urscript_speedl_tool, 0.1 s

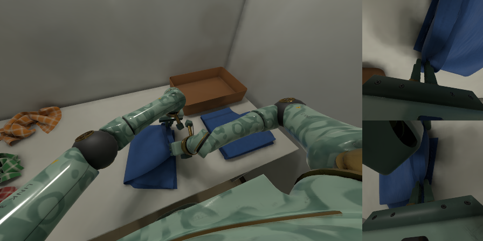R -36 513 243, -51 80 30, 83 38 41, 8. L -67 513 380, -20 97 14, -95 -15 -26, 10. Base. Head -20 52. Camera 548, 0 78 62, 100 0 0

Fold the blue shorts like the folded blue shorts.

speedl(in_tool([0.000, 0.005, 0.000, 0.00, 0.00, 0.00]), a=5) # right
rq_move(195) # right
speedl(in_tool([-0.005, 0.001, -0.004, 0.00, 0.00, 0.00]), a=5) # left
rq_move(195) # left
set_base([0.000, 0.000, 0.00])
set_head([0.00, 0.00])
